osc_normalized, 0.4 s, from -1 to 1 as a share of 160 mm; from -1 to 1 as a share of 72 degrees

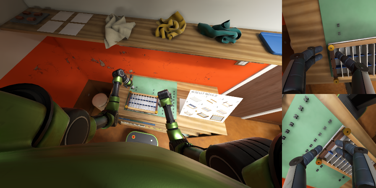R 458 -130 946, -9 8 -99, -70 70 12, 33, tips 0 -26 145, 12 24 147, -12 24 147. L 568 216 974, 21 5 -98, -25 -96 -10, 32, tips 0 25 145, 12 -24 147, -12 -24 146. Base. Camera 96 12 1789, 45 8 -89, 18 -98 0

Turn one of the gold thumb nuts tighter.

[0.213, 0.077, -0.047, -0.015, -0.028, 0.243, 0.48, 0.000, 0.000, 0.000, 0.000, 0.000, 0.000, 0.000, 0.000, 0.000, 0.001, 0.001, -0.092, -0.061, 0.093, 0.358, 0.48, 0.000, 0.000, 0.000, 0.000, 0.000, 0.000, 0.000, 0.000, 0.000, 0.000, 0.000, 0.000]
